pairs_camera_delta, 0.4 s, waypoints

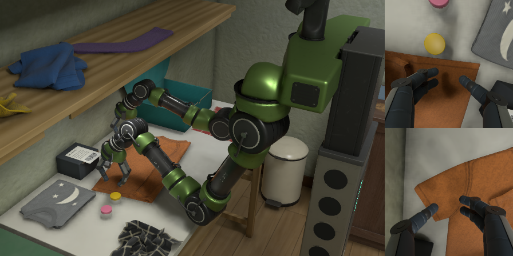R -277 32 1932, -9 86 51, 99 13 -5, 40, tips 0 -29 146, 12 28 147, -12 28 147. L -282 183 1667, -9 86 51, -97 -19 15, 38, tips 0 28 145, 12 -28 146, -12 -27 147. Base. Camera 1040, 3 -87 -49

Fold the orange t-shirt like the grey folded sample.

R: position x=-42 y=+3 z=+20 rotation rx=-0.7 ry=-0.8 rz=-4.3 grip=-4 thumb thumb_x=+0 thumb_y=+2 thumb_z=+0 index index_x=+0 index_y=-2 index_z=-1 middle middle_x=+0 middle_y=-2 middle_z=+0 | L: position x=-43 y=+5 z=+16 rotation rx=-0.8 ry=-0.5 rz=-4.3 grip=-2 thumb thumb_x=+0 thumb_y=-1 thumb_z=+0 index index_x=+0 index_y=+1 index_z=+0 middle middle_x=+0 middle_y=+1 middle_z=+0 | base forward=+0 left=+0 turn_left=+0.0
